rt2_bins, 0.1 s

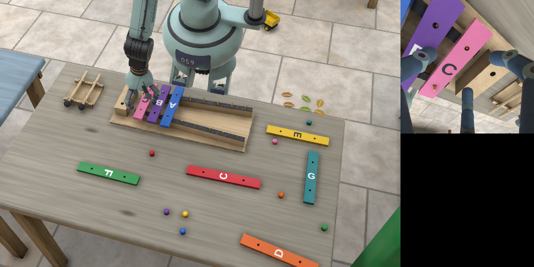R 348 -115 89, 1 -12 -99, 15 -98 12, 71, tips 0 -51 146, 34 20 146, -34 20 146. Base. Camera 1268 356 1235, -58 -15 -80, -26 97 0

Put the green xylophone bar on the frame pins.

0 150 126 127 129 131 158 139 128 129 128 128 128 128 128 128 128 128 128 128
